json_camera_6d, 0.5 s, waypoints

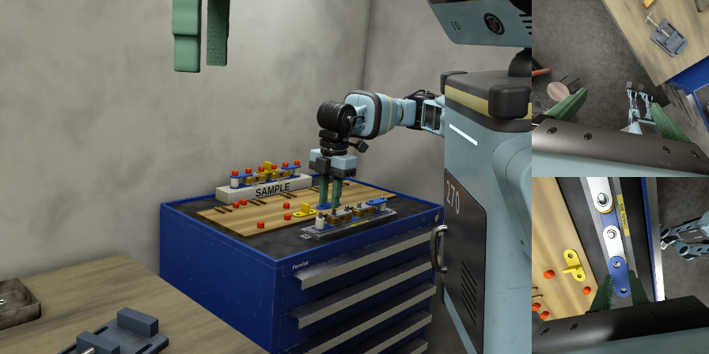R 155 59 1282, -5 96 26, 66 23 -71, 27. L -57 -113 484, -5 96 26, 11 -25 96, 110. Base. Camera 1418, 6 -96 -26
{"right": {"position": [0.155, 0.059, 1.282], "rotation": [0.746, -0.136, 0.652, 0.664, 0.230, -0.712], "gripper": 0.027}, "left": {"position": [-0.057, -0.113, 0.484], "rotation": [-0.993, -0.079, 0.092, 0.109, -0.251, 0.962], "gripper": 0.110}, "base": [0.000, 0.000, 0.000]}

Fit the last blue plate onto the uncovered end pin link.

{"right": {"position": [0.153, 0.063, 1.278], "rotation": [0.743, -0.134, 0.656, 0.667, 0.229, -0.709], "gripper": 0.000}, "left": {"position": [-0.056, -0.113, 0.484], "rotation": [-0.993, -0.079, 0.092, 0.109, -0.251, 0.962], "gripper": 0.110}, "base": [0.000, 0.000, 0.000]}
